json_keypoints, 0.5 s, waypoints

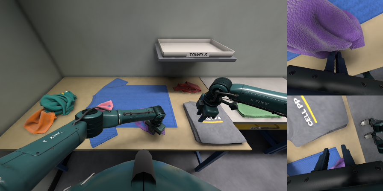R 442 -300 985, 8 -2 -100, -98 18 -8, 34. L 444 -60 817, 5 5 -100, -65 -75 -7, 6. Base. Head 0 42. Camera 112 0 1434, 74 0 -67, 0 -100 0
{"right": {"points": [432.7, -297.2, 1105.0, 468.2, -304.9, 987.5, 415.4, -295.0, 983.2]}, "left": {"points": [438.1, -66.5, 936.7, 435.9, -69.6, 816.1, 452.6, -50.4, 818.0]}, "base": [0.0, 0.0, 0.000], "head": [-0.001, 0.734]}

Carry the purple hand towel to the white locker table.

{"right": {"points": [433.1, -297.3, 1104.7, 468.5, -305.0, 987.2, 415.7, -295.1, 982.9]}, "left": {"points": [440.4, -62.6, 945.1, 434.4, -69.8, 824.7, 452.0, -49.5, 825.6]}, "base": [0.0, -0.1, 0.000], "head": [0.001, 0.737]}
